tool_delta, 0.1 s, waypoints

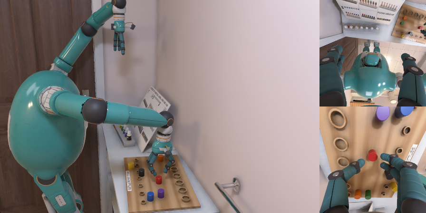R 17 649 1080, -7 100 -1, -94 -7 -34, 34, tips 0 -26 145, 12 25 147, -12 25 147. L -202 195 1501, 0 100 0, 33 0 -94, 126, tips 0 75 145, 12 -74 147, -12 -74 147. Base. Camera 723, 1 32 95, 100 -3 0

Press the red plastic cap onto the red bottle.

R500499506500502500501t500499500i500500500m500500500 L500500500500500500500 B500500500
